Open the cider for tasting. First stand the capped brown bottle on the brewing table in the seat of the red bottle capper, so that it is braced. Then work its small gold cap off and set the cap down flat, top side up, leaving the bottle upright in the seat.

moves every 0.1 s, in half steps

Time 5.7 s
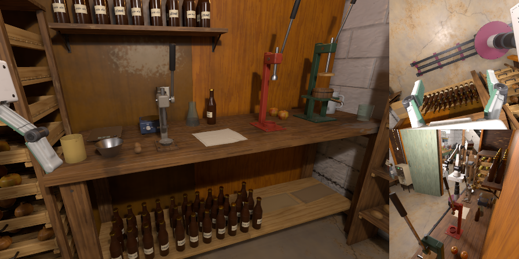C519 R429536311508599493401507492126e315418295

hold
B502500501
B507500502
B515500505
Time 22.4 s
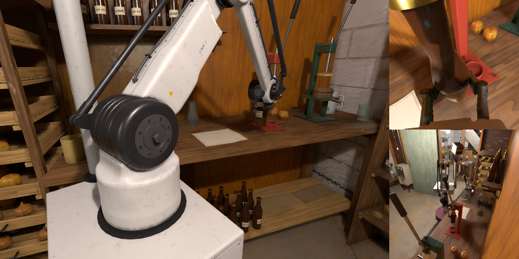C519 R592562519511558581599500487057e522450400

hold
hold
R511496509
R523498521
R542498538
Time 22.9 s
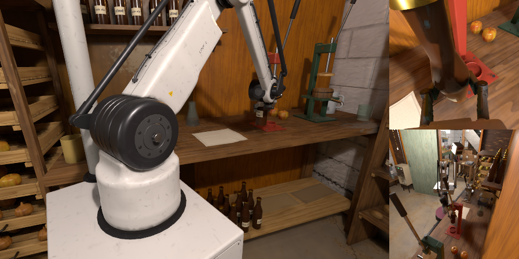C519 R593562520511558581599500486057e522450400

R557498549
R565498557
R568498558
R564498554
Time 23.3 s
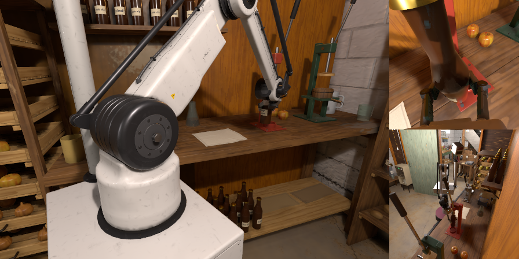C519 R603563529511558580599500487057e527457405

R555498548
R543502536
R530506526
R518506514
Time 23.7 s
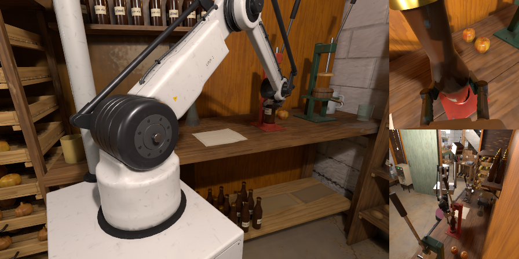C519 R610563535511558581599500487057e531464408

hold
hold
R500496500
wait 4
R498496499
hold
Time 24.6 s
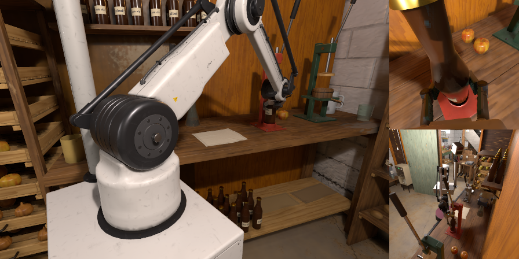C519 R612564537511558581599500486057e532465409

hold
R498498499
R498502499
R498506499
R498508499
R498510499
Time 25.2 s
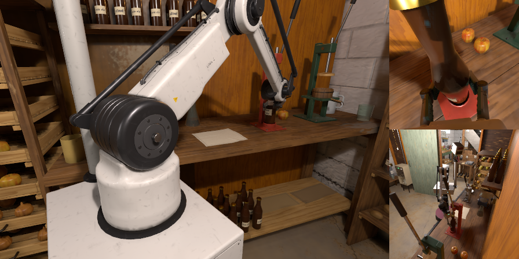C519 R612565537511558581599500486057e532465409

R499512497
R499512497
R499512497
R499512497
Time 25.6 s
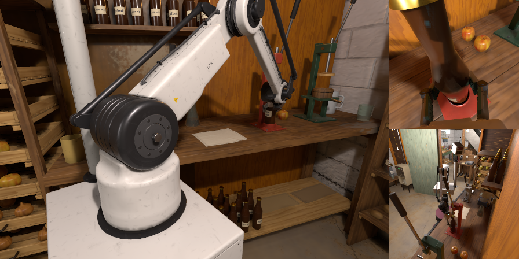C519 R612567537511558581599500486057e532467410

R500512500
R500512500
R500512500
R498510499
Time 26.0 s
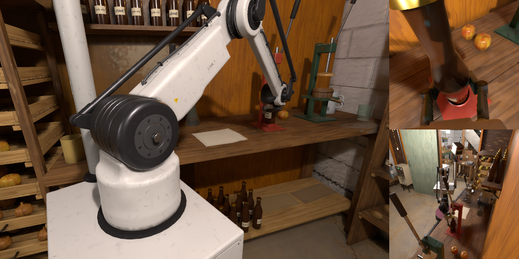C519 R612569537511558581599500486057e533468410

hold
R500498500
R500498500
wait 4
R500500500500500500525
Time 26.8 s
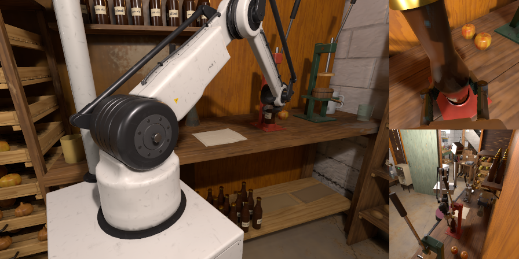C519 R612570537511558581599500487057e533468410

hold
hold
R500500500
hold
